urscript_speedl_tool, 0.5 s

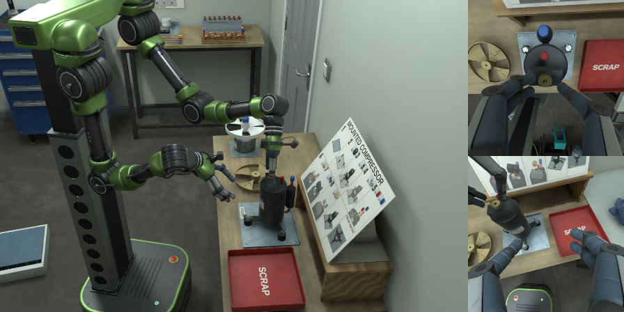R -7 916 1089, 71 71 -6, -9 0 -100, 75, tips 0 -47 145, 12 46 147, -12 46 147. L 138 935 1204, 0 100 3, -5 3 -100, 34, tips 0 26 145, 12 -25 147, -12 -25 147. Base. Camera 2017, 0 59 81, 100 -1 0

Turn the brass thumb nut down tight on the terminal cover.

speedl(in_tool([0.000, 0.000, 0.000, 0.00, 0.00, 0.00]), a=5) # right
rq_move(101) # right
set_thumb([0.000, 0.000, 0.000]) # right
set_index([0.000, 0.000, 0.000]) # right
set_middle([0.000, 0.000, 0.000]) # right
speedl(in_tool([0.001, 0.001, 0.010, 0.00, -0.02, -0.39]), a=5) # left
rq_move(185) # left
set_thumb([0.000, 0.000, 0.000]) # left
set_index([0.000, 0.000, 0.000]) # left
set_middle([0.000, 0.000, 0.000]) # left
set_base([0.000, 0.000, 0.000])
